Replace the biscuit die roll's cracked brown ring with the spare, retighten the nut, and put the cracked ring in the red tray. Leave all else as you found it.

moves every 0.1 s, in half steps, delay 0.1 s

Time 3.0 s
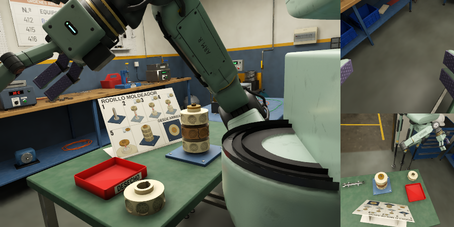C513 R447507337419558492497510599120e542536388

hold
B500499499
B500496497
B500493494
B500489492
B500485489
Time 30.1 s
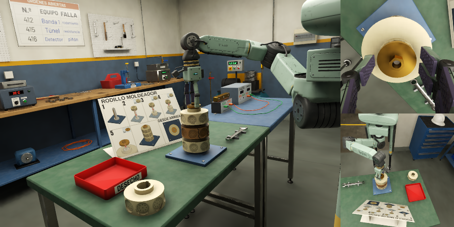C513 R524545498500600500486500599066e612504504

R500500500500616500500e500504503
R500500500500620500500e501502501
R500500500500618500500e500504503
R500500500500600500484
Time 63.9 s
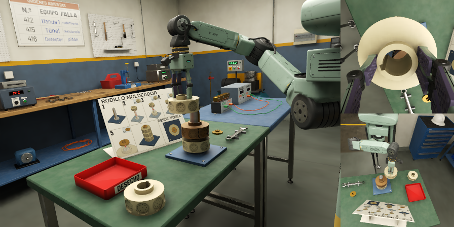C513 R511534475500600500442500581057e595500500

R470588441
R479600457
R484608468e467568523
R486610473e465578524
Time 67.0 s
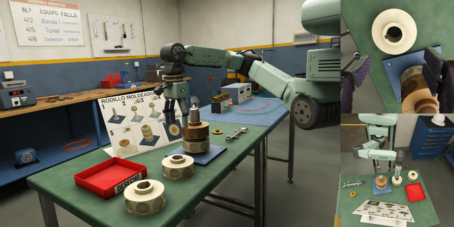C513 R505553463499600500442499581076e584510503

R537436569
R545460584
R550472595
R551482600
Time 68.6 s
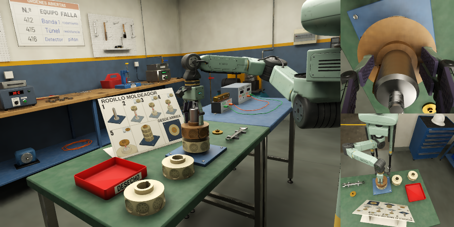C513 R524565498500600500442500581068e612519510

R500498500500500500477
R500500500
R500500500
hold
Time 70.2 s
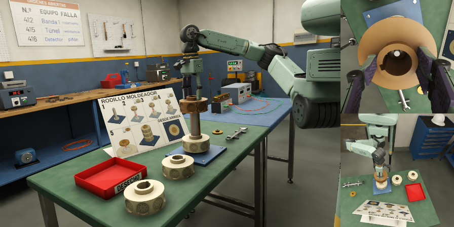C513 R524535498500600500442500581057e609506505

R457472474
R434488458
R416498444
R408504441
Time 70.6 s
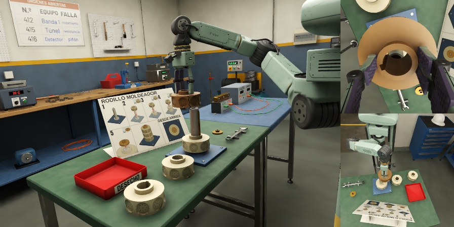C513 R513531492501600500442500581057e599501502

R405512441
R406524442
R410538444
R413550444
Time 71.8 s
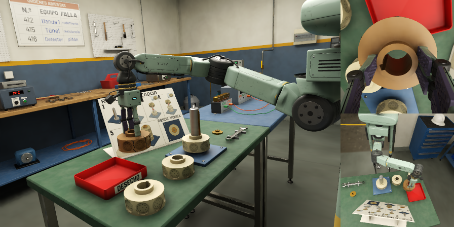C513 R461562460501600500442501581057e549513484

R441550462
R457536474
R478516488
hold
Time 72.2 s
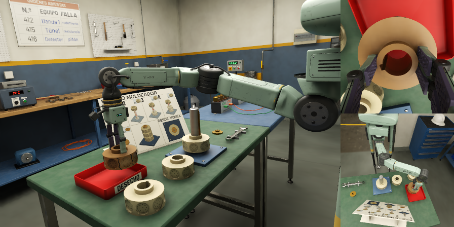C513 R450572453500600500442500581057e538520474

hold
hold
hold
R490502504
R483510508
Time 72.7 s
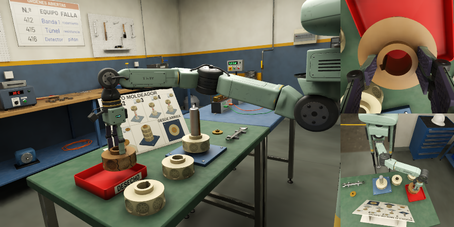C513 R449572453500600500442500581057e537521473

R483528508
R493542504
R499550501
R500546500
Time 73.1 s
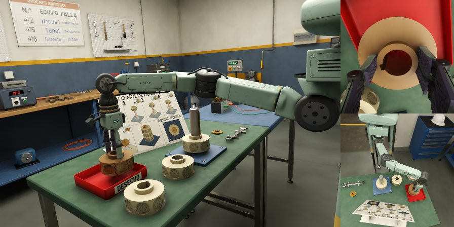C513 R446578454500600500442500581057e535524472

R500536500
R501524499
R501510499
hold
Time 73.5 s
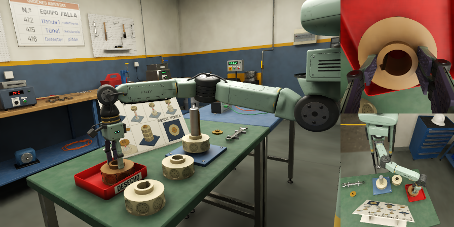C513 R446587454500600500442500581057e535528473

R500502500
hold
R500496500
hold
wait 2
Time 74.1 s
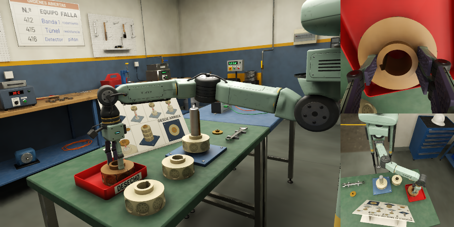C513 R446587454500600500442500581057e535528473

R500500500500500500510
R500500500500500500509
hold
hold
R500500500500500500510
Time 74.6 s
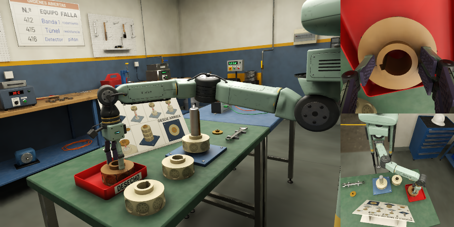C513 R446587454500600500442500581066e535528473

R501482499
R503462497
R507452490
R515454478
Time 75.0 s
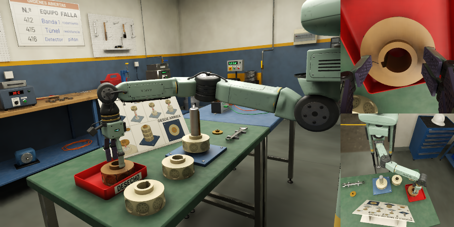C513 R447583454500600500442500581076e535527473

R529472457
R544486438
R553498421
R557502415
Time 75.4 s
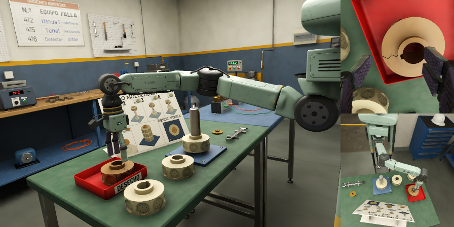C513 R452577446500600500442500581076e537522475

R559504410
R562504410
R560504412
R557504415
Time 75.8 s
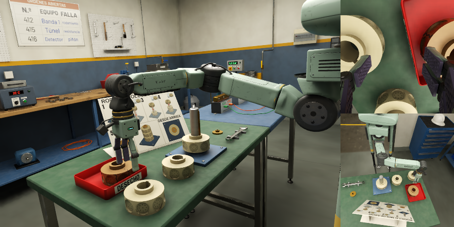C513 R464577428499600501442499581076e540519477

R547504430
R535502449
R520502471
hold
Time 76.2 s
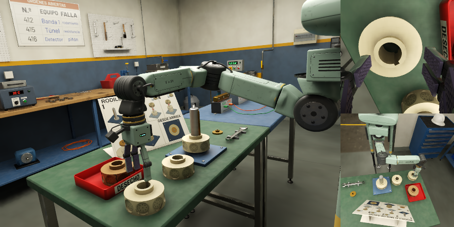C513 R474578413500600501442499581076e540517475

hold
R500500500
hold
R500518500
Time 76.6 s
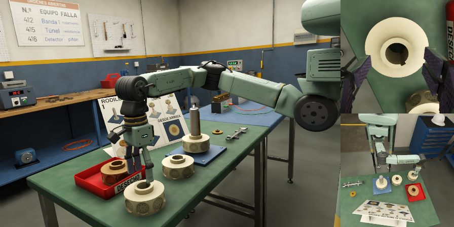C513 R475578412500600500442500581076e539517475

R501542499500500500492
R503550500
R500540500
R500524500
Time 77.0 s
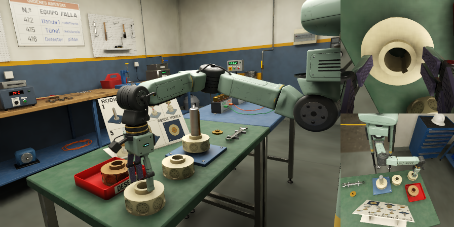C513 R475586412500600500442500581069e539520476

R500510500
hold
R500498500500500500477
hold
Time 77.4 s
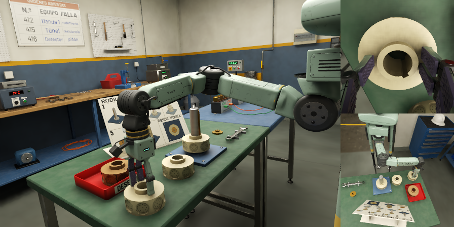C513 R475588412500600500442500581068e539522476

R500500500
hold
hold
hold
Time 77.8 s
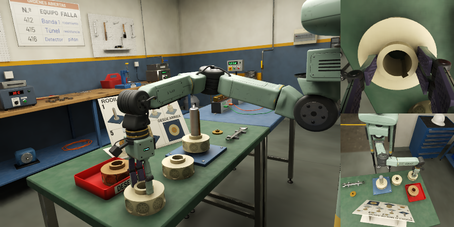C513 R475588412500600500442500581057e539522476

hold
hold
R501476501500510500500
R501448501500520500500
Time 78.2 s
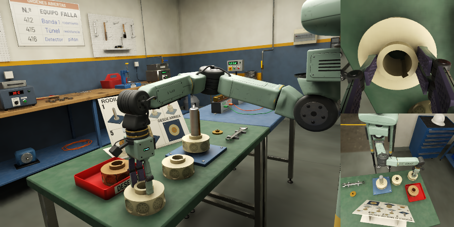C513 R475588412500600500442500581057e539522476

R503416503500530500500
R507398505500534500500
R509392510500536500500e515470502
R514396515500538500500e517476506
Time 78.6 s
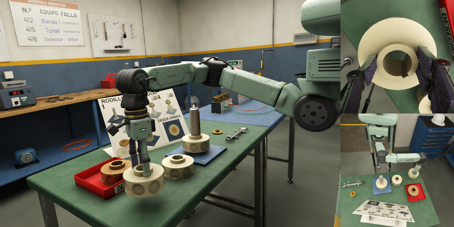C513 R476571413500600500461500592057e541514475

R520404522500538500500
R527402529500540500500
R538410538500538500500e539466521
R543418547500538500500e540484531
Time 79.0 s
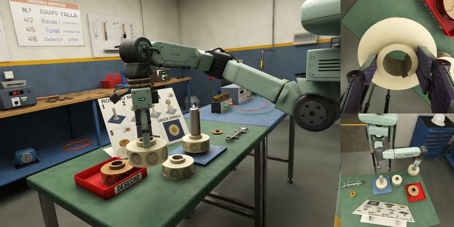C513 R480551418500600500487500599057e546507477

R553434557500538500500
R560448565500538500500
R567460569501538499500
R568468573501538499500
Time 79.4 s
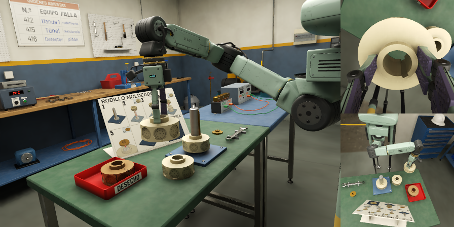C513 R492539429499600500514500599057e557503484

R566474575501538499500
R562476576500538500500
R558476580499538499500
R555476586499538499500e579500533
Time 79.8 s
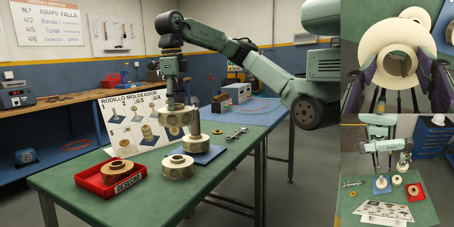C513 R505534445499600500541500591057e574499493

R546480591501538499500
R537484596501540499500
R530490597500538500500
R529492599500538500500
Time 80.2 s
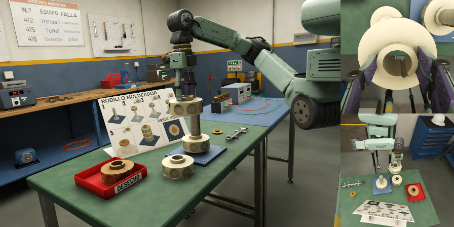C513 R514531463500600500564500577057e590499499

R529494599500538500500
R527494597501538499500
R526496596501538499500
R526496593500536500500
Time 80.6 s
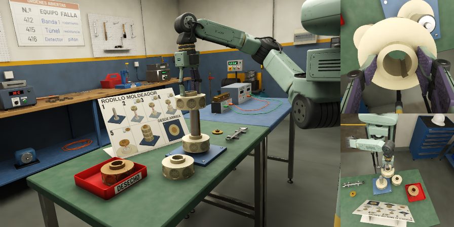C513 R519531484500600500583500556057e602499501

R523500574500530500500
R516504556500524500500
R507514529503516500500
R502520511501512501500
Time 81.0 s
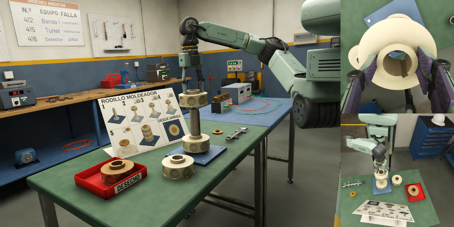C513 R524532498500600499592500539057e608500502

R501514501500506500500
hold
hold
R501496499
R501498499
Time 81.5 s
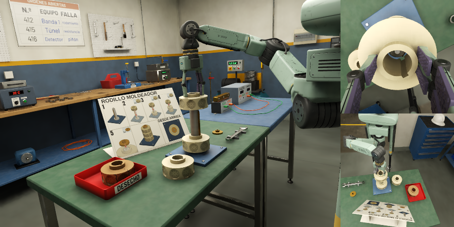C513 R524534499500600500594500535057e610501502

R500502500
R500504500
R500508500
R501508499
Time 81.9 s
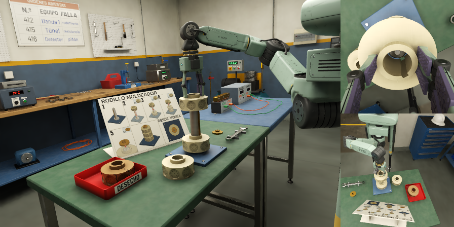C513 R524536499500600500594500535057e610502503

R500508500
R500506500
R500508500
R501508499
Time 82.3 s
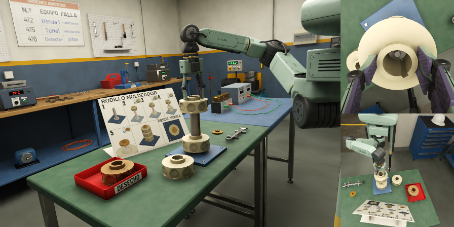C513 R524538499500600500594500535057e610503503

R501508499
R501508499
R500504500
R500500500
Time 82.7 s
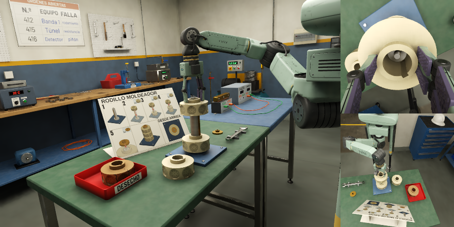C513 R524541498500600500594500535057e611504504

hold
hold
R500514500e501514507
R500534500
R500550500
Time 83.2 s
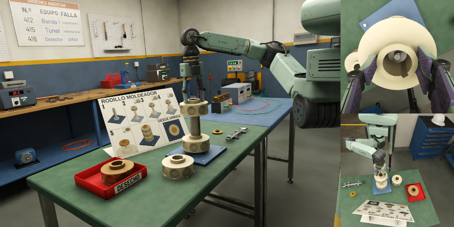C513 R524542499500600500594500535057e611505504

R501552499
R501552499
R500550500
R500548500
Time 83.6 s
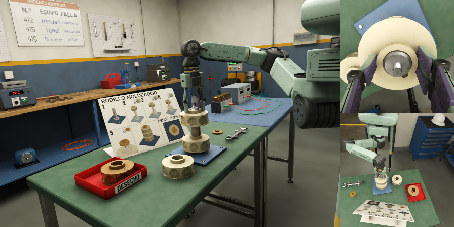C513 R524553498500600500594500535057e612510506

R500546500
R501538499
R501528499
R501512499
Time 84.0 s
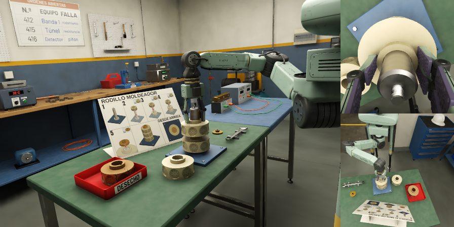C513 R524564499500600500594500535057e613514508

R501502501
hold
hold
R500496500
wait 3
R500500500500500500510
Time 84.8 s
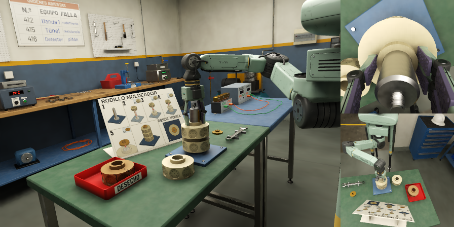C513 R524565498500600500594500535057e613515508

R500500500500500500509
hold
hold
R500494500500496500510
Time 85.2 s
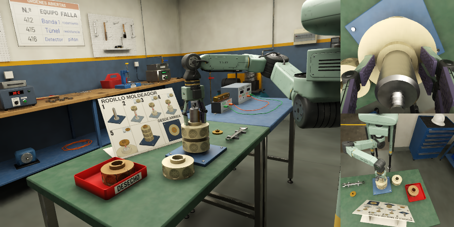C513 R524565498500600500594500535066e613515508

R500476500500488500500
R501456501500478500500
R500436500500470500500
R500424500500464500500
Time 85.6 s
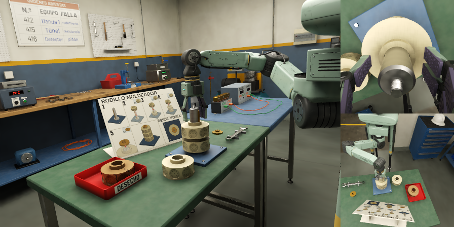C513 R524559499500600500589500545076e613514508

R499420499500464500500
R499428496500466500500
R493440487501470499500
R488458475501472499500
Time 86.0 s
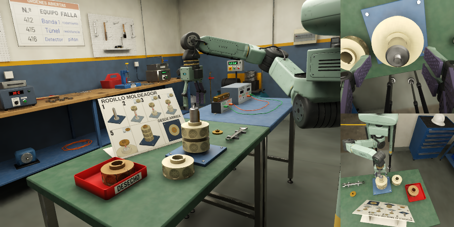C513 R524543498500600500575500566076e610509506

R478476458500472500500
R470490444500468500500
R464498435500464500500
R462502429500462500500
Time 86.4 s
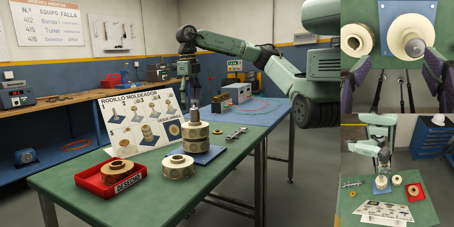C513 R519539489500600500560500580076e604506505

R462508426500462500500
R462516429500462500500
R463524433500462500500
R466536436497462500500e445526499
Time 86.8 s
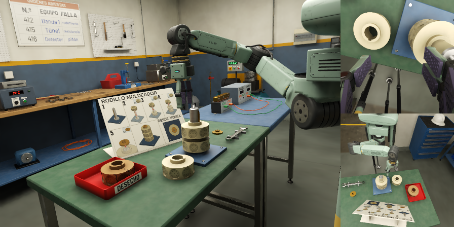C513 R511541474500600501535499594076e593506504

R471548445497462500500
R475560452499462501500
R480568461500462500500
R484572471500462500500
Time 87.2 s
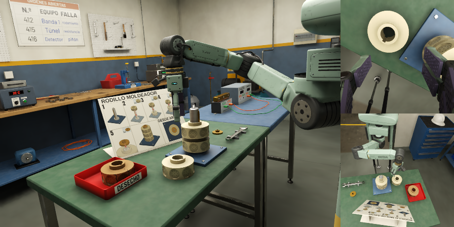C513 R505552463500600500509500600076e583512504

R488576478499462501500
R491580481499462501500
R495578488500464500500
R496570493500466500500
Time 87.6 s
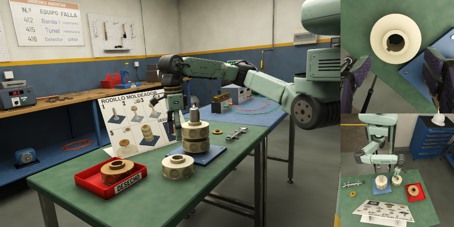C513 R503568459500600500482500598076e579521505

R497556497500474500500
R499538499500482503500
R500518500
hold
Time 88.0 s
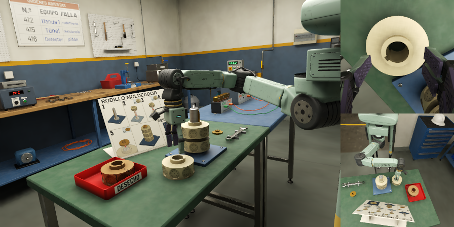C513 R502578458500600500465500594076e577528506

R500500500500500500500
hold
R500508500
R500530500
R499546499499500499492
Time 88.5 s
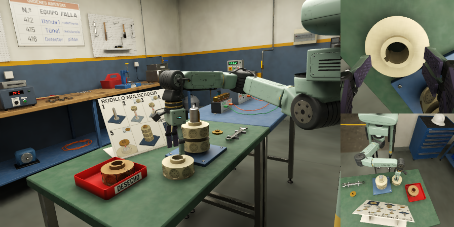C513 R502579458500600500465500594076e578529507

R499546499
R500532500500500500500
R500516500
hold
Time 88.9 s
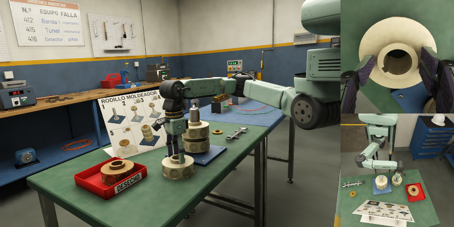C513 R502587458500600500465500594068e577533507

hold
R500500500500500500477
hold
hold
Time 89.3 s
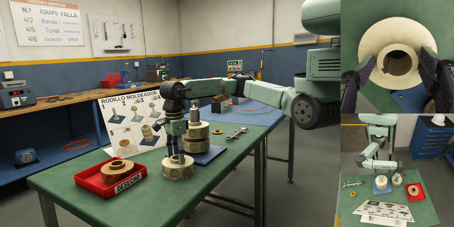C513 R502588458500600500465500594064e577533507

hold
hold
hold
hold
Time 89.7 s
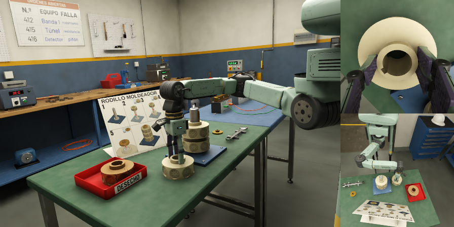C513 R502588458500600500465500594057e577533507

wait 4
R500502500
hold
hold
R501472501e499494499
R503440503
R503406506
R507384513
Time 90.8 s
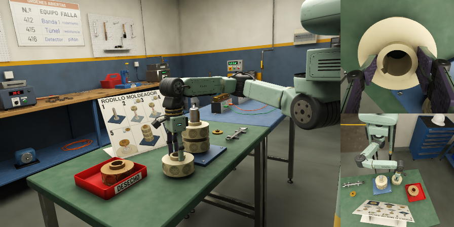C513 R502583458500600500465501594057e578532507

R509378519e523414487
R512378525e529412484
R514384527
R517386533
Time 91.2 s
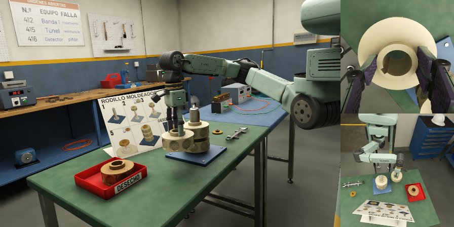C513 R504560462500600500465500594057e581517505

R522392542
R529400555
R538422571
R546444585
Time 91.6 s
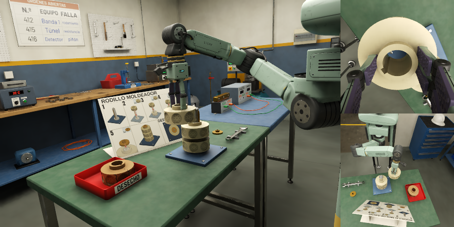C513 R509538470500600500465500594057e587508503

R550470595
R553486598e572492507
R546498585e565490503
R536502565e548498502
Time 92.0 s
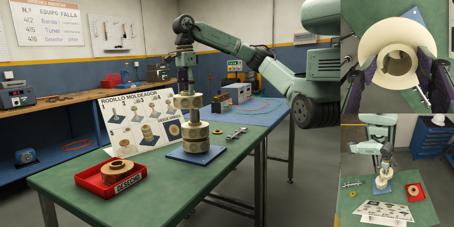C513 R518531489500600499465500594057e599507505

R521512538e527510505
R509522516
R504516504
R501504501500498500500
